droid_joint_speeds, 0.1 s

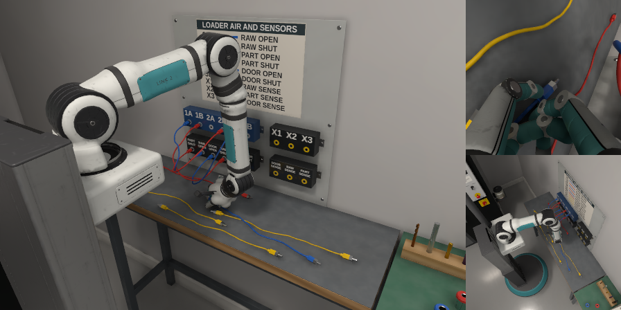R joints 18 72 104 -89 -47 75, 524 45 896, 28 68 -68, 96 -14 25, 21, tips 0 -14 145, -14 4 120, 15 22 108, -8 11 146, 20 7 92. Torso joints 933. Base. Camera -322 -642 1646, 73 51 -46, 56 -83 -4

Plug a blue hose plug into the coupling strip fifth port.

[0.00, 0.00, 0.00, 0.00, 0.00, 0.00, 0.89, 0.000, 0.032, 0.003, 0.000, 0.000, 0.000, 0.000, 0.000, 0.000, 0.026, -0.035, -0.005, 0.000, 0.000, 0.000, 0.000, 0.000, 0.000, 0.00]
